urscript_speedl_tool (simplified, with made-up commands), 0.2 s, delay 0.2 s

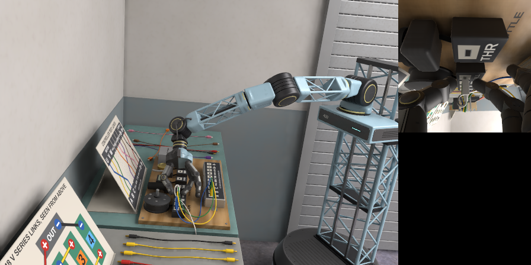R -26 727 1389, 4 72 -70, 100 -5 0, 26, tips 0 -25 175, 30 81 178, 0 24 178, -30 80 178. Base. Camera 1612, 3 32 95, 100 -8 0

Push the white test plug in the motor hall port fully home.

speedl(in_tool([-0.009, 0.003, -0.008, 0.01, 0.03, -0.01]), a=5)
rq_move(217)
set_thumb([0.000, 0.000, 0.000])
set_index([0.000, 0.000, 0.000])
set_middle([0.000, 0.000, 0.000])
set_ring([0.000, 0.000, 0.000])
set_base([0.000, 0.000, 0.00])
